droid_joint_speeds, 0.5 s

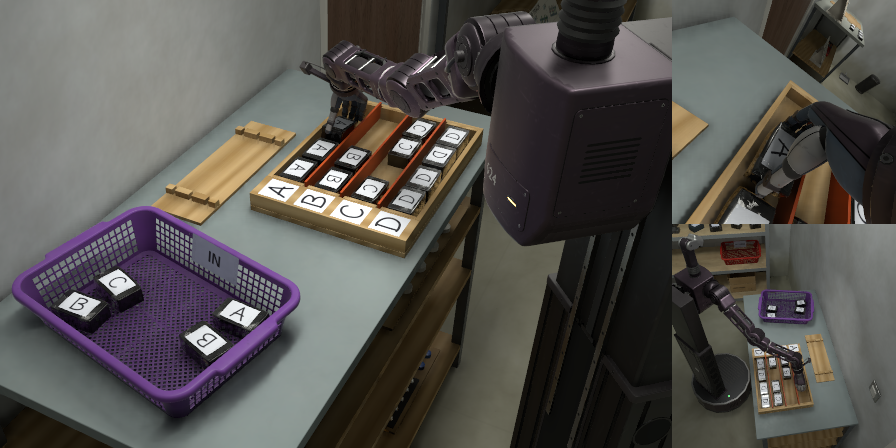R joints -1 51 58 36 4 -62 70, 136 -744 55, 22 2 -97, -64 -75 -16, 79, tips 12 -10 104, 17 82 106, 4 81 105, -11 81 102, -23 79 90. Torso joints 810. Base. Camera 516 708 924, -20 -77 -61, -97 25 1

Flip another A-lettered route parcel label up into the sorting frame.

[0.02, 0.01, -0.01, -0.04, 0.00, 0.03, 0.00, 0.21, 0.000, 0.000, 0.000, 0.000, 0.000, 0.000, 0.000, 0.000, 0.000, 0.000, 0.000, 0.000, 0.000, 0.000, 0.000, 0.000, 0.000, 0.000, 0.000]
